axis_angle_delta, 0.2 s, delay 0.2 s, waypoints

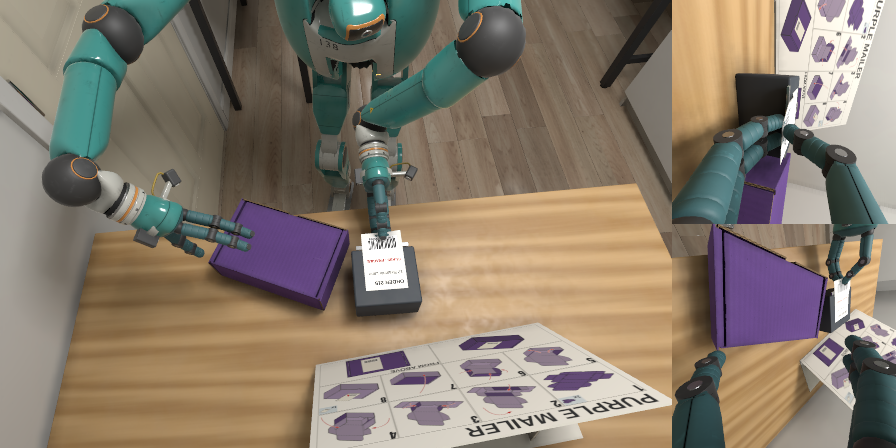R 646 -177 161, 2 61 -79, 4 79 61, 126, tips 0 -75 146, 12 74 147, -12 74 146. L 558 101 77, 96 17 -22, 22 4 97, 0, tips 0 7 145, 12 -7 147, -12 -8 147. Base. Camera 895 105 789, -44 -12 -89, -12 99 -8

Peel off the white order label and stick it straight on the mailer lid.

right position: 0.2 -0.1 0.3; rotation: -0.95 0.15 -0.29 17.4; thumb: 0.0 0.0 0.0; index: 0.0 -0.1 -0.1; middle: 0.0 0.0 0.0
left position: -0.1 0.0 3.3; rotation: 0.13 0.98 0.12 0.5; thumb: 0.0 -0.4 -0.2; index: 0.0 0.3 0.0; middle: 0.0 0.3 -0.1
base: 0.0 0.0 0.0
